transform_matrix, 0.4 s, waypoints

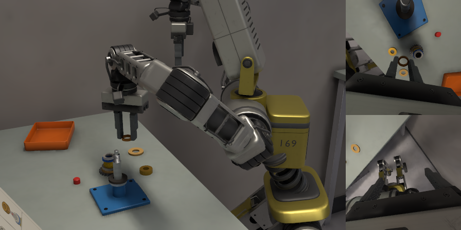R 250 -220 230, 0 0 -100, 0 -100 0, 110. L 366 152 117, -1 1 -100, 97 -23 -1, 28. Base. Camera 159 1212 607, 7 -92 -38, -100 -8 -1
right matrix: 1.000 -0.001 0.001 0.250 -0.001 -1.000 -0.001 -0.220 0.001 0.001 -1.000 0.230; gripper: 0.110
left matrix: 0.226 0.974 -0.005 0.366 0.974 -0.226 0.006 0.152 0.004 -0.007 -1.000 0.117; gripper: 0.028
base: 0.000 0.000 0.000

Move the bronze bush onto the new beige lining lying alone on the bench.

right matrix: 1.000 -0.001 0.001 0.250 -0.001 -1.000 0.000 -0.220 0.001 0.000 -1.000 0.230
left matrix: 0.226 0.974 -0.002 0.363 0.974 -0.226 -0.002 0.046 -0.002 -0.001 -1.000 0.067; gripper: 0.017
